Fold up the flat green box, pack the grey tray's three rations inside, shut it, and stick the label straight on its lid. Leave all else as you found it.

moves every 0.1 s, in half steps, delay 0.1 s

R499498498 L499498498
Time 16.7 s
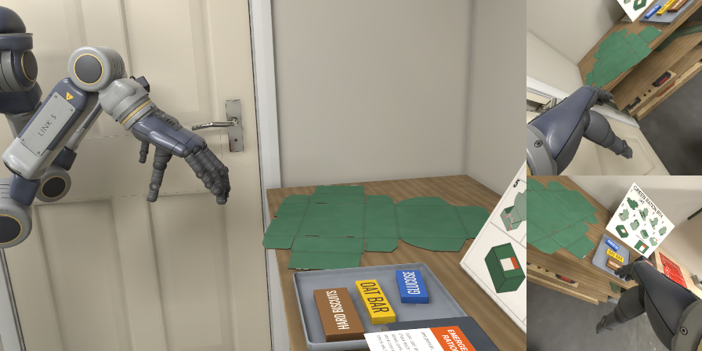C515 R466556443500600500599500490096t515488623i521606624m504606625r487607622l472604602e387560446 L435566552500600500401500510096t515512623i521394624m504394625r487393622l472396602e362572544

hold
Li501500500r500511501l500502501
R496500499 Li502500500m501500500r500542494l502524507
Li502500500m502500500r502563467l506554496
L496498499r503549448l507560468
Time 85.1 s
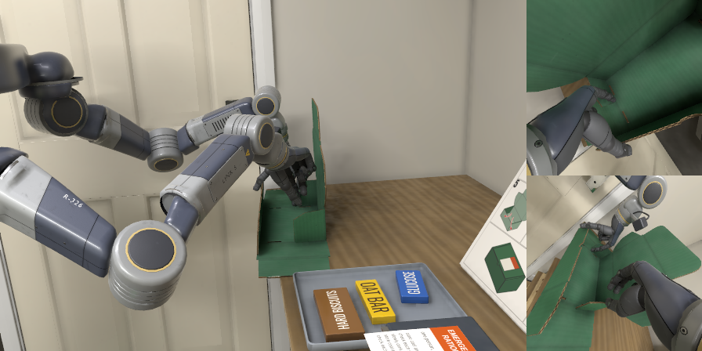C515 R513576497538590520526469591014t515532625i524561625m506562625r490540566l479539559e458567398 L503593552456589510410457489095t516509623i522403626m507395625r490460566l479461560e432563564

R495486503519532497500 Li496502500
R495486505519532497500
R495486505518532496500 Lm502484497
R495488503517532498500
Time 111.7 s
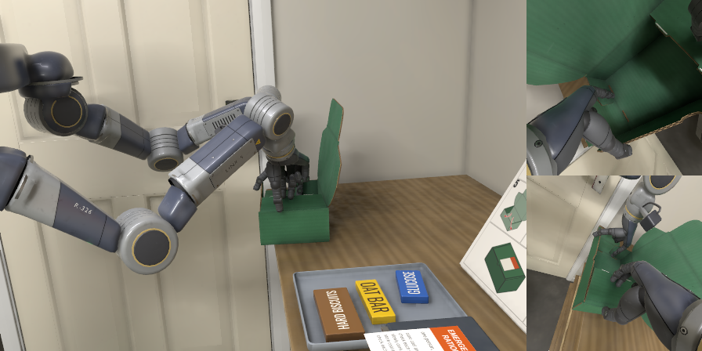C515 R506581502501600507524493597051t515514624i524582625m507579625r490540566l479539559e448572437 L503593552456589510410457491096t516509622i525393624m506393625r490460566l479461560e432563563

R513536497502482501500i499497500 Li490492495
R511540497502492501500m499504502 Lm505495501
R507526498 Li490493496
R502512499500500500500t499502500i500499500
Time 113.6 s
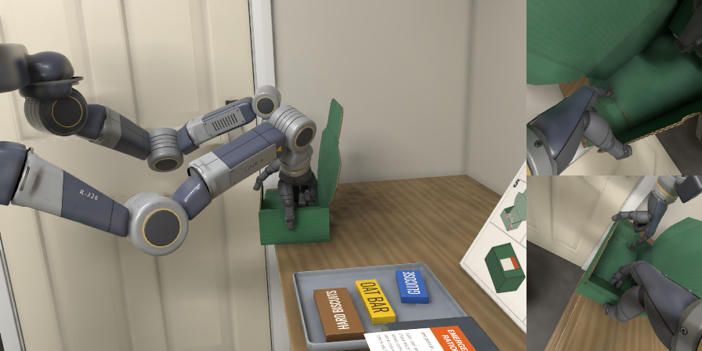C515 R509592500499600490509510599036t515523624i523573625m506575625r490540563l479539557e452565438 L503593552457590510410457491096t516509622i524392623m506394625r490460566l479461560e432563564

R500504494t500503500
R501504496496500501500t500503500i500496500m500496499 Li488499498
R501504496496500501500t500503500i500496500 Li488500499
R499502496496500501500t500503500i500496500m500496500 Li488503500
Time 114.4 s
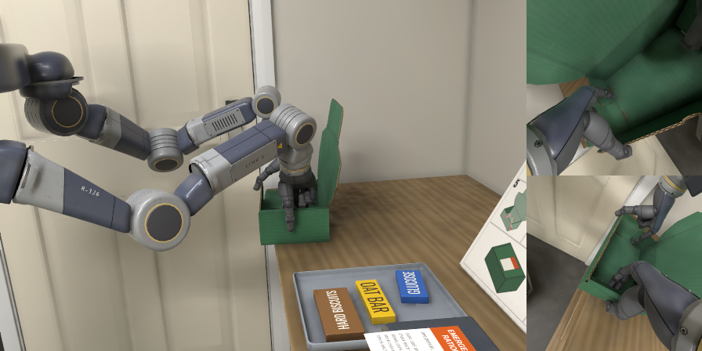C515 R509592498498599485508515598026t515528623i524568625m506570625r490540562l478540556e453564439 L504593552457590509410458491096t516510622i524393624m506394625r490460566l479461560e432563564

Rt500503500 Lm505493500
Rt500504500i499496500m500497500 Lt498498501i489508501
Rt501506499i499495499m500497499r500500499 Li489509501
Rt501508498i499494499m500495499
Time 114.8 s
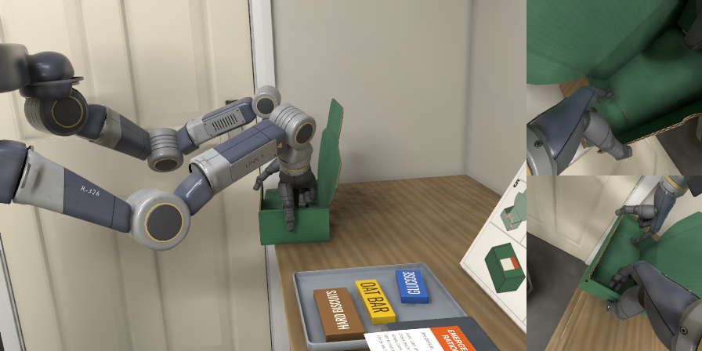C515 R509592498499599484508516598024t515529624i524567625m506568625r490541562l478540556e453564439 L504593552457590509410458491096t516511622i524394624m506395626r490460566l479461560e432563564

Rt501509498i499494499m500495499r500501499l501500499 Li489509502
Rt501510498i499494499 Li489511502m505492499
Rt501511497i500494499m500496499r500500499l500501499 Li489512502
Rt501513497i500494499m500495499
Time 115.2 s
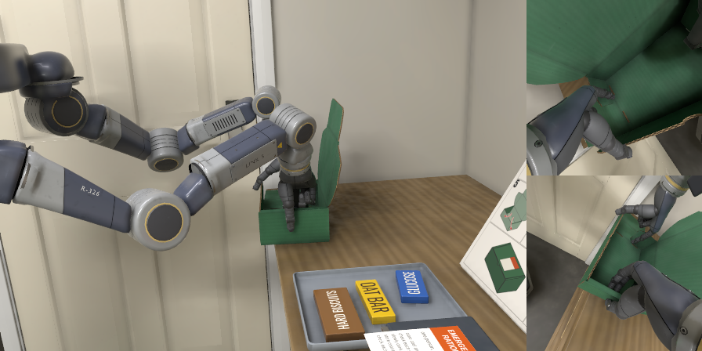C515 R509592498499599484508516598018t516531624i523563625m506565624r490542561l479540556e453564439 L504593552457590509410458490096t515512622i523396625m506394625r490460566l479461560e432563564

Rt501514496i499493498m500495499r500500499l500501499 Li490512502m505491499
Rt501515495i499493498m500495499 Li490513502
Rt501516495i499493498m500495499r500500499
Rt501517494m500495498l500500499
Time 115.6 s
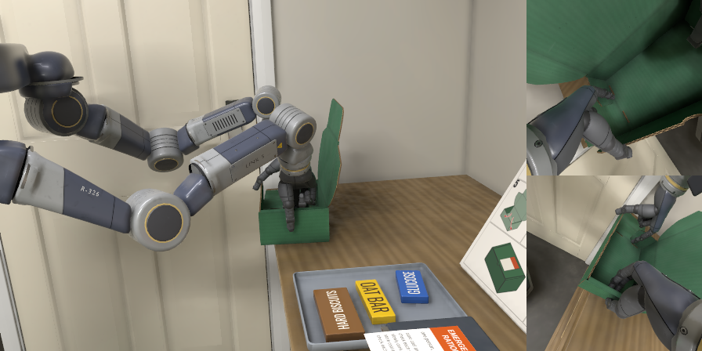C515 R509592498499599484509516598012t516533623i523559624m506561624r490542560l478541554e453564438 L504593552457590509410458490096t515512622i523396625m506394625r490460566l479461560e432563564

Rt501519493i499494498m500495498r500500499
Rt501520493i499493498
R499500502504500501500t501521492m499495498 Lm505490499
R500500500513500499500t501522492i499492498m499494498
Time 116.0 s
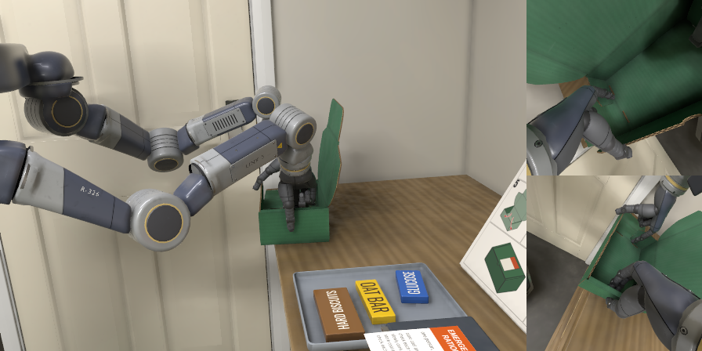C515 R509592497498599485508516598009t516534623i523558624m506559623r490542559l478541554e453564438 L504593552457590509410458490096t515511622i523397625m506394625r490460566l479461560e432563563

R499498498523500498500t502522491i499492497
R499496498528500497500t502524490
R501498496528500497500t502526489i499491496m500493497l501500499 Lt500497500
R501496496528502497500t502528488i499491497m500493497r500499499 Li492508501m505490499
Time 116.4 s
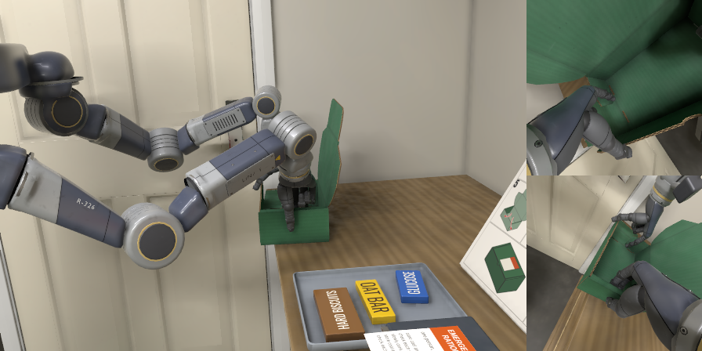C515 R509592497500600500508500600008t515534623i523556624m506558623r490543559l478541553e451570435 L504593552457590509410457490096t515511622i522400626m506394625r490460566l479461560e432563564

R501496496527502499500t503529488m500493497
R501496498521502499500t503529487i498491497m500493497r500500499
R502496501515500500500t503530486i498491496
R502496501512500501500t503531485i498491496m499493497l500501499
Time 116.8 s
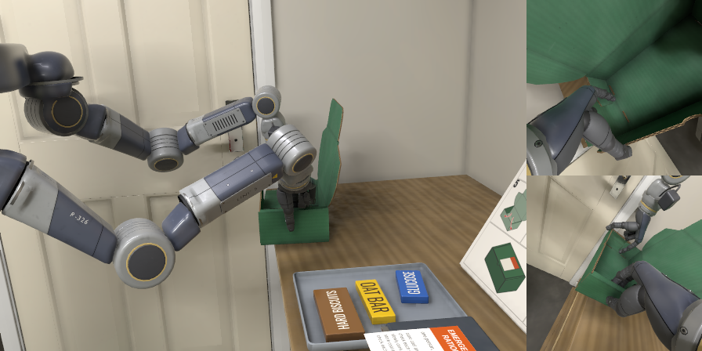C515 R509591497502599515508485598005t515536623i523554624m506556623r490543558l479541553e447575432 L504593552457590509410458490096t515510622i522401626m507394625r490460566l479461560e432563564

R501494502510502501500m499493496r500499499
R501494502508502500500t503532484i498490496m499492496 Lm504489499
R501492502510502501500t504533483r500500498 Li493508501
R501492502510502501500t504534482i498489495m500491495
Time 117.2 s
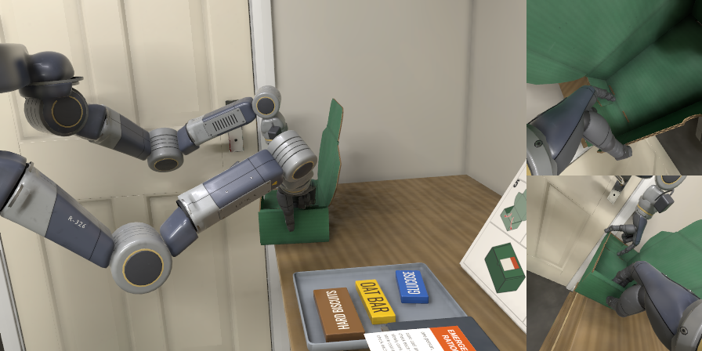C515 R509591497502598521508479598004t515536623i523554624m505556623r490543558l479542552e446577431 L504593552457590509410458490096t515510622i522401626m507394625r490460566l479461560e432563564

R501492502509502498500l500500499
R503490503506500500500 Li493507501
Rt504534482
R503492505491502502500 Lt500498501
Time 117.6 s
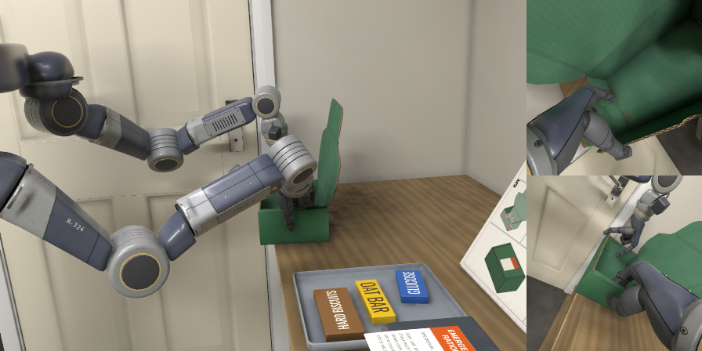C515 R509591497502597524507476597004t515536623i523555624m506556624r490544557l478542551e445578431 L504593552457590509410458490096t515510622i522401626m507394625r490460566l479461560e432563564

R502494507481502501500 Lm504488499
R504496509477500502500 Li494507501
R503496511474500503500 Li494506501m504488498
R503498511472502503500
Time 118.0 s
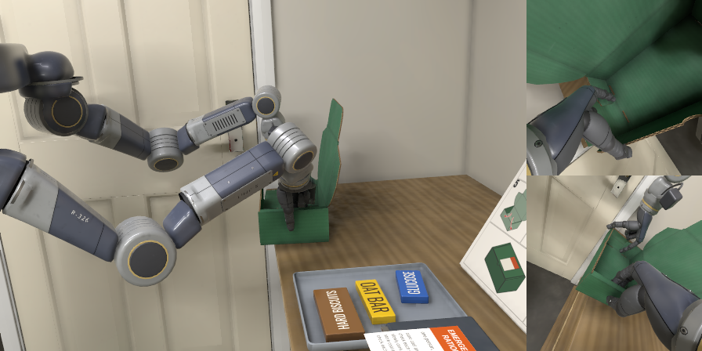C515 R509591497501600510508490599004t515537623i523555624m506556623r490543556l478542551e448575433 L504593552457590509410458490096t515511622i523402626m507394625r490460566l479461560e432563564

R501500511472500503500
R502500509472500503500 Li494505500
R502502509474500503500m500492497
R502502507485500502500 Li494504500
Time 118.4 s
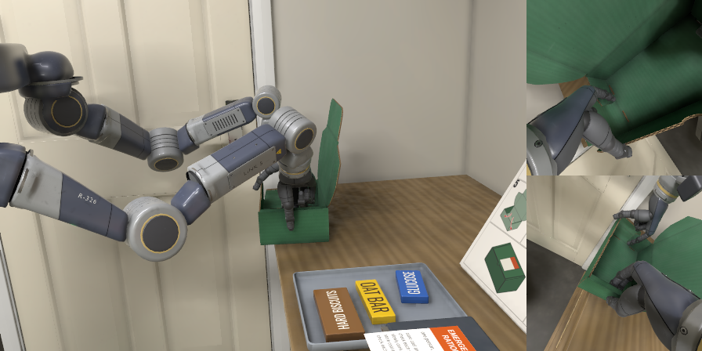C515 R509592497499599489508511599004t515536623i523554624m506555622r490543556l478542551e452567436 L503593552456589509410457490096t515511622i523402626m507393625r490460566l479461560e432563563

Li494505501m503489499
R501500504498500499500 Li494506501
Rm499494498 Li494505501
Lt501498500i494504500
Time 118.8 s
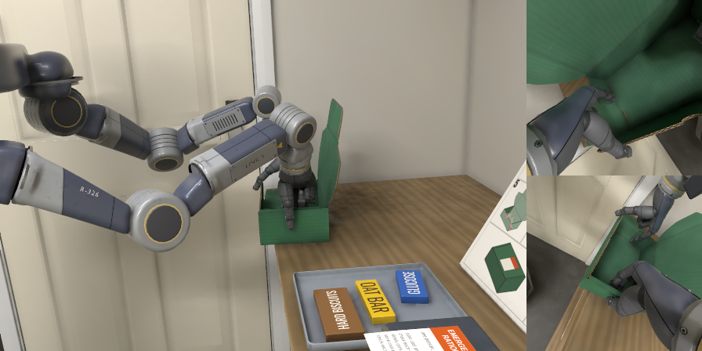C515 R509592497498599485508515598004t515536623i523554623m507555622r490543556l478542551e453564438 L503593552456589510410457490096t515510622i523402626m506393625r490460566l479461560e432563563

hold
Li495503500
Rt503533483i498491496 Li495504501
R502506501506500500500t502528487i499493498m500497500 Li495505501
R501512496515500498500t501524490i499495499m500499501 Li495503501
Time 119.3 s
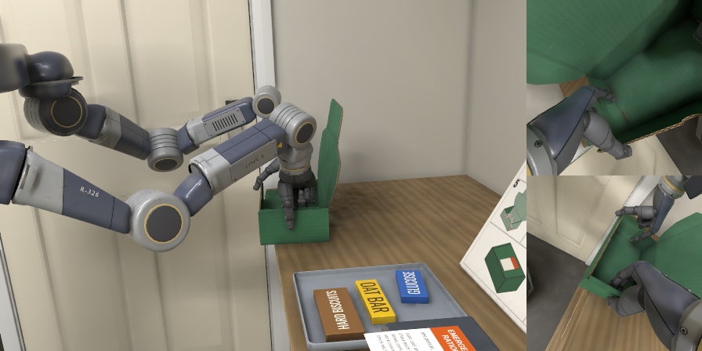C515 R509592497498599485508515599004t515536623i523554623m506555622r490543556l478542551e453564438 L503593552456590510410457490096t515510622i523402627m507393625r490460566l479461560e432563563

R502518494515500498500t501521491i499497499m500500501 Li495502500
R501526496508500500500t500518493
R501532496504502501500t500516494m500499500 Li495500499
R502536494504502501500t502515495m500496498r500499500 Lt501499500i495497498
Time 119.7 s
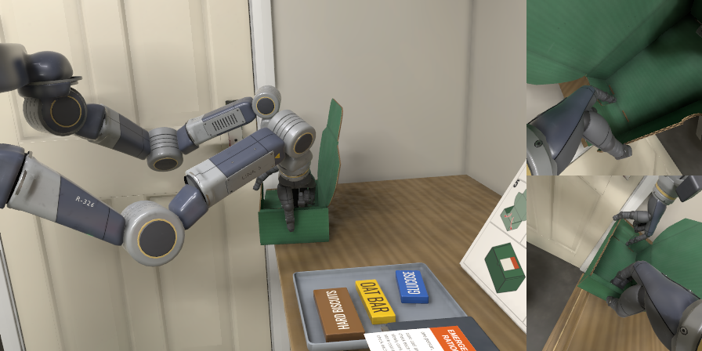C515 R509592497501600495508505600005t515536623i523555624m506557624r490544556l478542551e451569436 L503593552456589510410457490096t515510622i523404627m507393625r490460566l479461560e432563563

R500542492505500504500t502514495m500497498 Li495495498
R501548490507502504500 Li495493497m503490499
R501548488t501515495 Lt501499501i495491497
Li495490497
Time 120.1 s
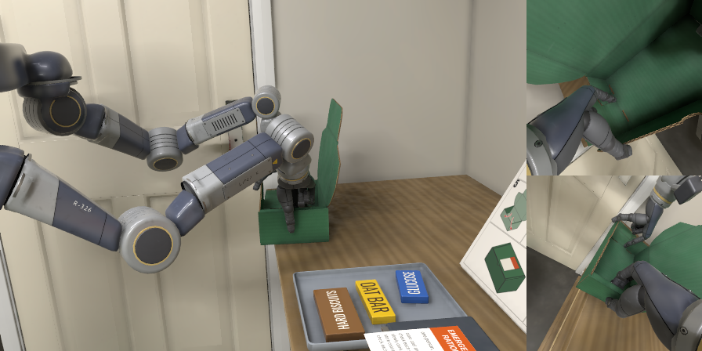C515 R509593498504600500507499600006t516533624i522554624m506555623r490544555l478542551e450571434 L503593552456589510410457490096t516509622i523403627m507392625r490460566l479461560e433563563

Rt501515495i500498499 Li495489496m502491500
Li495488495m502492500
Li495488495
R499548487t500514496m499500500 Li495487495m502493501
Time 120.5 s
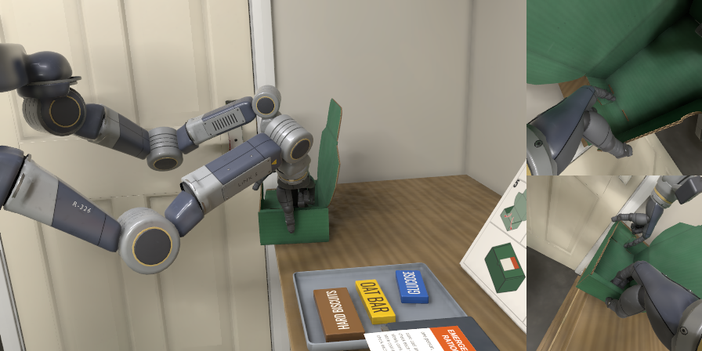C515 R509593498504600500507500600006t516534624i523554623m506555623r490544555l478542551e450571434 L503593552456589510410457490096t516509623i523400625m507391624r490460566l479461560e433563563

R499550487t500513496i500499500 Lt501499500i495487495
R499554487t500512497m500501500 Lm502494501
R500556485t500511497 Li495489496
R500558485i499500500 Li494491496m502495501
Rt500511497 Li494493497
Ri500501500 Li494494497m502496501
Rm500501501 Li494495498
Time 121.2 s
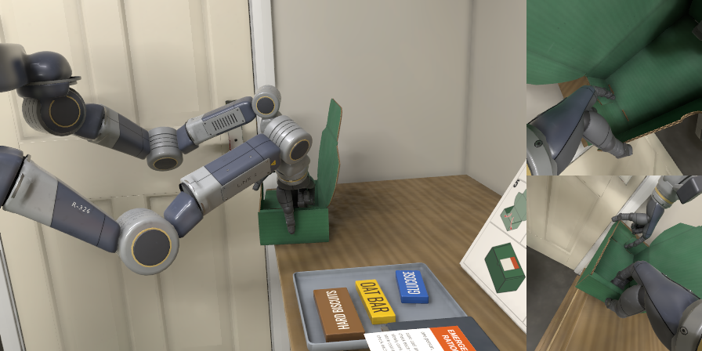C515 R509593498505600500507500600008t516532624i522554624m506556623r490543554l478542551e450572434 L503593552456589510410457491096t517509623i524398624m507392625r490460566l479461560e433562563

Li494497499
Rt500511497 Lt500499500i494499500m501496502
Li494500500m501497502
Li494501500
Li494502500
R506504500500500500500 L506504500500500500500i494503501
Li494504501
